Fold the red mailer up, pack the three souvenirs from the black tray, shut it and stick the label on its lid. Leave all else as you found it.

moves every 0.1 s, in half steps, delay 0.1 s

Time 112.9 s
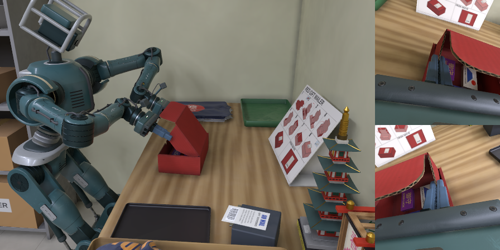C521 R485623536587544479474506404002e422591474 L495624588589544488489494401002e457569663

R490524500494498477500e497530504 L489526502496502475500
R490526500494498477500e499528506 L489526502497502473500
R492524501494498479500 L491524503498502475500
R494514501496500487500 L494516501498502486500
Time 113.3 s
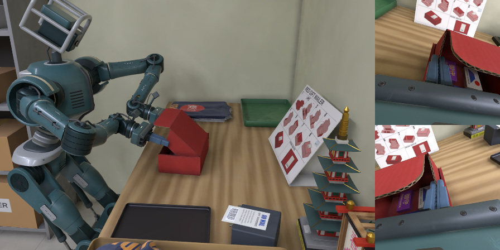C521 R482629536594526479477506403002e421598474 L492629589595527486487494401002e459577660

R498506502499500496500
hold
hold
L500500502500500500510
L498500502500500500516
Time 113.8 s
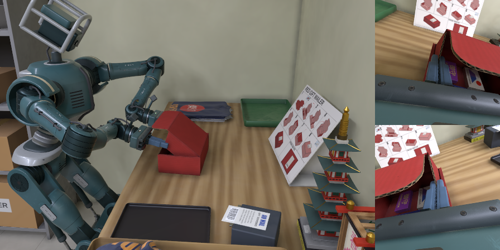C521 R482630536595522479477506403002e421600475 L492630589596522485486494401002e460580658

L491498505
L481494507
L469490515502502500500
R500500500 L468488523506502503504
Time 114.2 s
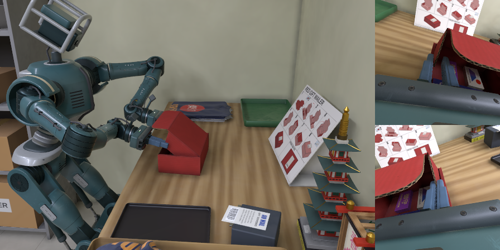C521 R482630536595522479477506403002e421600475 L490630590596522485486494401018e460580659

L496486546517506509500
L529482566527512517503e450460611
L541470568540518527500e429454626
L535456553549522533504e428436597
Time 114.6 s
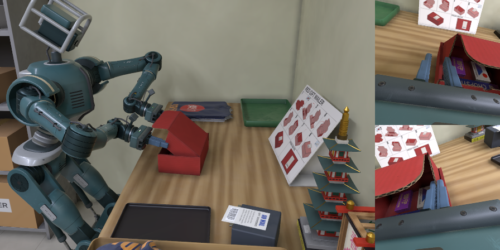C521 R482630536595522479478505403002e421600475 L489627599594531483481505402025e455574672

L523444530555528534500e438414552
L512438514560532531505
L491434494561540523500
L472434475561546513504
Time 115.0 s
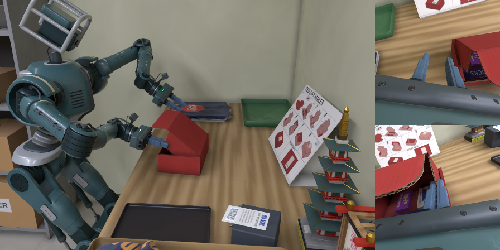C521 R482630536595522479477505403002e421600475 L494616607580558484458535416034e441558686

L464442461558546506500
L464454449554544503504e492430442
L469472432544538504500e504438421
L474490414536532502503e517452405
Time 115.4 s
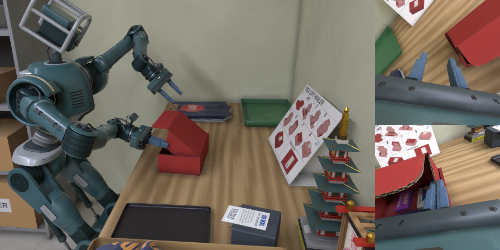C521 R482630536595522479477505403002e421600475 L488603600571569486433559455042e437542678

L479504403529528499500e524470397
L480510397525526498504e523480390
L480510397522524500500e519486392
L480510397522526500503e513492393
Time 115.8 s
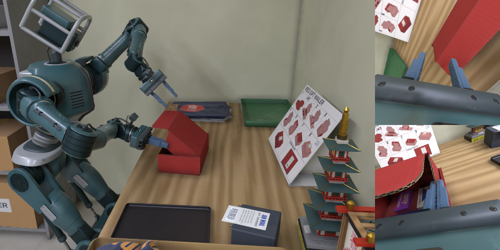C521 R482630536595522479477505403002e421600475 L483602580568572487427566485049e441534656

R500500500 L480512395524526500500
L482510403523524498500
L488506439513516498500
L496502479
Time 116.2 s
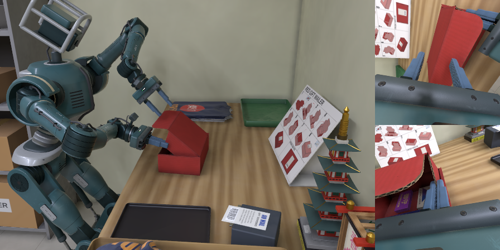C521 R482630536595523479477505403002e421600475 L479605558566574488427567511052e443534633

hold
hold
L502514502
R500500500500500500510 L504530503
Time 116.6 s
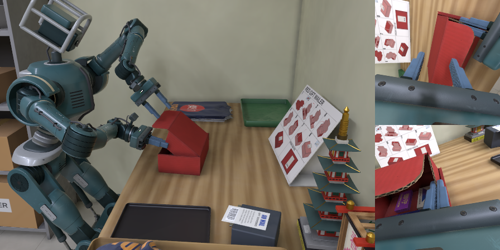C521 R482630536595523479477505403002e421600475 L478605555566574487427567514052e443534631

R500500498 L504538503
R498500498500500500514 L504534501
R488498500 L502524500e501504492
R477494502
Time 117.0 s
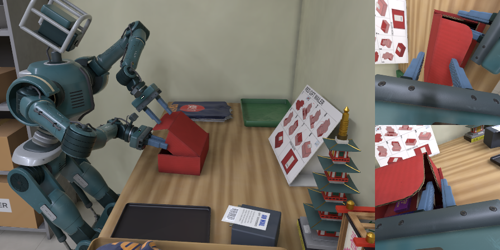C521 R482630536595523479477505403018e421600475 L479612555566574487427567513052e446537629

R466492498500498502500
R464492487500496510509
R484498454497488526500e445456444
R509504426493480539512e409428415
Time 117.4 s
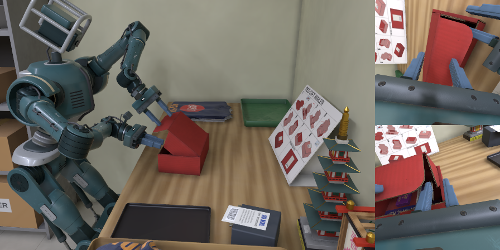C521 R475628535595526481479504402027e418599472 L479613555566574487427567513052e445537629

R523506427489468549500
R527502448485458550514
R528498468481450548500
R527498483481446548513
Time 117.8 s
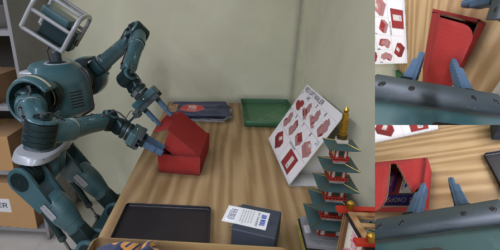C521 R479629521584554497501492400048e400584457 L479613555566574487427567513052e445537629

R523500494481444541500
R519502505482440533511e518452515
R516508513483434529500e527462519
R515508519485430526500
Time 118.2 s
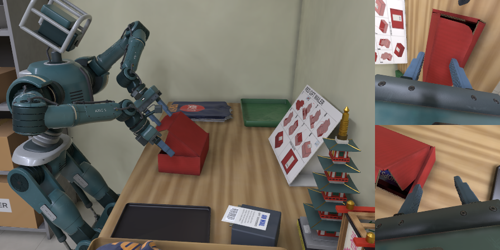C521 R484629519561578517544485412070e398573457 L479613555566574487427567513052e445537629

R512514524486428524509
R510516526486426524500
R513518533485428526506
R517526544488434524500
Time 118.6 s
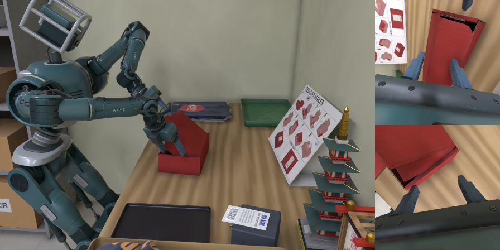C521 R487632524531589532585489448079e408572464 L479613555566574487427567513052e445537629

R515524541493452519500
R508514522496476510500
hold
hold
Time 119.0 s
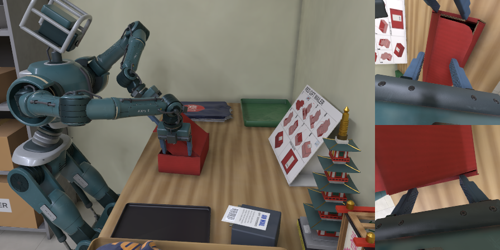C521 R490636531506594534598500481085e422575474 L479613555566574487427567513052e445537629

hold
R500514498e500498500 L502504500500502500500
R498528498 L502508498
R498526500 L506518499501500496500
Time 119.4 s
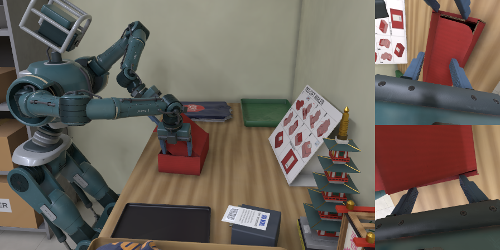C521 R490637531507594533598500481085e422575474 L479613555566574487427567514052e445537629

R500514500 L511526498499500492500
R500512500 L515532497498500487500
L519536497497500481500
L521536496496500477500
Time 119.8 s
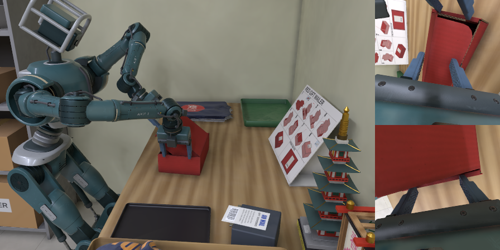C521 R490639531507594534598500481085e422576474 L480617555570570486431571514052e446539626

L519534497494500475500
L511536498496500479500
L504536499497500483492
L500536500498500489500
